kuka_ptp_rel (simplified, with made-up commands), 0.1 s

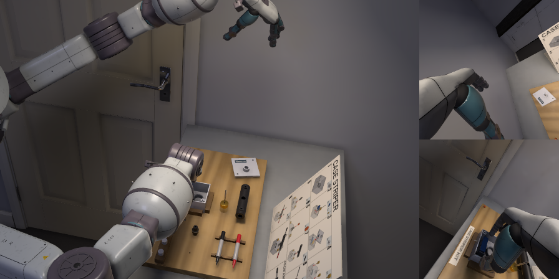R joints 141 43 -103 106 105 -45 -7, 734 -19 91, 3 5 -100, 40 92 5, 40, tips 21 16 153, 21 99 154, 9 54 93. L joints 150 11 -67 37 53 -105 9, 939 195 478, -16 34 -93, -99 -4 15, 119, tips 21 14 152, 30 -130 154, 6 -130 154. Torso joints 289. Base. Camera 548 -1090 1157, 17 76 -63, 98 -17 6

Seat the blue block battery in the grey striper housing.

R: PTP_REL {A1 0.03, A2 0.04, A3 0.00, A4 0.10, A5 -0.05, A6 0.01, A7 0.07}
L: PTP_REL {A1 0.00, A2 0.06, A3 0.01, A4 0.14, A5 0.01, A6 -0.06, A7 0.06}
